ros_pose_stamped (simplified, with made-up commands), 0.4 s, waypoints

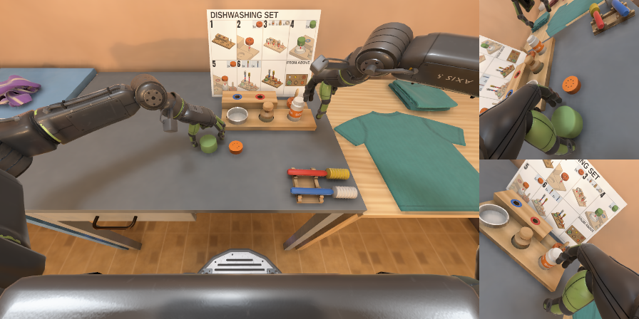R 535 -225 973, 0 0 -100, 99 14 0, 66, tips 15 6 125, 23 87 125, 6 87 125, -10 40 66, -21 39 60. L 484 104 878, 0 -1 -100, -42 91 -1, 72, tips 15 -4 125, 23 -91 126, 6 -92 125, -10 -40 65, -21 -39 59. Base. Head 0 54. Camera 95 0 1311, 58 0 -82, 0 -100 0
right_pose: {position: {x: 0.5346, y: -0.2250, z: 0.9728}, orientation: {x: 0.655, y: 0.756, z: 0.000, w: 0.000}}
right_gripper: {position: 0.0662}
right_thumb: {thumb_x: 0.0148, thumb_y: 0.0061, thumb_z: 0.1245}
right_index: {index_x: 0.0235, index_y: 0.0872, index_z: 0.1254}
right_middle: {middle_x: 0.0058, middle_y: 0.0875, middle_z: 0.1250}
right_ring: {ring_x: -0.0097, ring_y: 0.0402, ring_z: 0.0662}
right_little: {little_x: -0.0214, little_y: 0.0389, little_z: 0.0597}
left_pose: {position: {x: 0.4840, y: 0.1038, z: 0.8781}, orientation: {x: 0.213, y: -0.977, z: 0.004, w: 0.003}}
left_gripper: {position: 0.0725}
left_thumb: {thumb_x: 0.0151, thumb_y: -0.0041, thumb_z: 0.1250}
left_index: {index_x: 0.0234, index_y: -0.0913, index_z: 0.1259}
left_middle: {middle_x: 0.0062, middle_y: -0.0918, middle_z: 0.1252}
left_ring: {ring_x: -0.0100, ring_y: -0.0401, ring_z: 0.0653}
left_little: {little_x: -0.0212, little_y: -0.0393, little_z: 0.0592}
base: {forward: 0.0000, left: 0.0000, turn_left: 0.000}
head: {pan: -0.001, tilt: 0.951}

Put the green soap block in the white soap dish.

right_pose: {position: {x: 0.5345, y: -0.2252, z: 0.9728}, orientation: {x: 0.655, y: 0.756, z: 0.001, w: 0.000}}
right_gripper: {position: 0.0667}
right_thumb: {thumb_x: 0.0150, thumb_y: 0.0058, thumb_z: 0.1246}
right_index: {index_x: 0.0234, index_y: 0.0874, index_z: 0.1254}
right_middle: {middle_x: 0.0057, middle_y: 0.0877, middle_z: 0.1250}
right_ring: {ring_x: -0.0097, ring_y: 0.0404, ring_z: 0.0657}
right_little: {little_x: -0.0212, little_y: 0.0389, little_z: 0.0597}
left_pose: {position: {x: 0.4844, y: 0.1033, z: 0.8719}, orientation: {x: 0.213, y: -0.977, z: 0.004, w: 0.002}}
left_gripper: {position: 0.0760}
left_thumb: {thumb_x: 0.0150, thumb_y: -0.0010, thumb_z: 0.1248}
left_index: {index_x: 0.0235, index_y: -0.0913, index_z: 0.1249}
left_middle: {middle_x: 0.0062, middle_y: -0.0928, middle_z: 0.1252}
left_ring: {ring_x: -0.0100, ring_y: -0.0401, ring_z: 0.0663}
left_little: {little_x: -0.0212, little_y: -0.0393, little_z: 0.0600}
head: {pan: 0.001, tilt: 0.950}
